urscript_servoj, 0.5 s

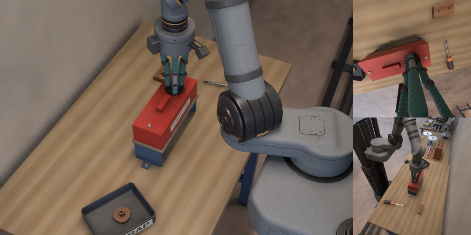R joints -16 55 25 115 -12 46 -77, 470 -160 153, 0 0 -100, 46 -89 0, 26. Torso joints 804. Base. Camera 70 694 1059, 28 -61 -74, -91 -42 0
servoj([-0.2848, 0.9514, 0.4406, 2.0147, -0.2112, 0.7958, -1.3469])
rq_move(204)
set_torso([0.804])
set_base([0.000, 0.000, 0.0000])

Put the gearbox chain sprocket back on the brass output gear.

servoj([-0.2849, 0.9523, 0.4403, 2.0162, -0.2089, 0.7926, -1.3484])
rq_move(179)
set_base([0.000, 0.000, 0.0002])
